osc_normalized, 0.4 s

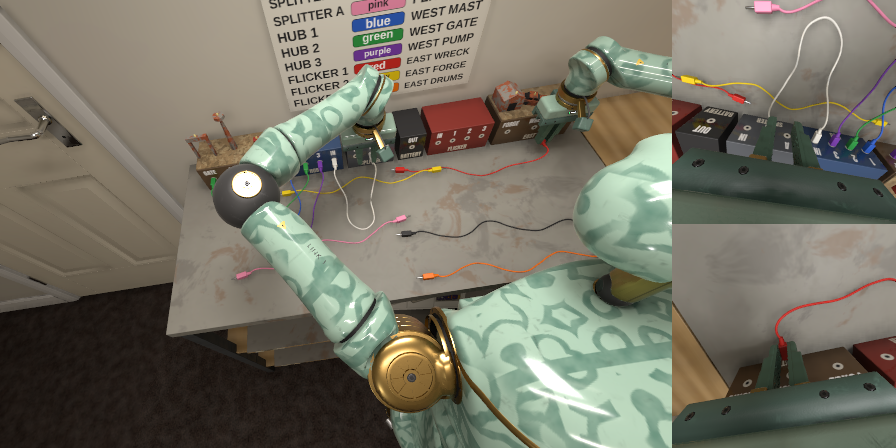R 619 -239 55, 7 0 -100, 1 100 0, 11. L 602 213 105, 17 0 -99, 0 100 0, 22. Base. Camera 83 296 692, 51 2 -86, -13 -99 -9

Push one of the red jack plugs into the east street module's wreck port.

[0.053, 0.002, 0.011, 0.000, 0.002, 0.014, 1.00, 0.000, 0.000, 0.000, 0.000, 0.000, 0.000, 0.60, 0.000, 0.000, 0.000]
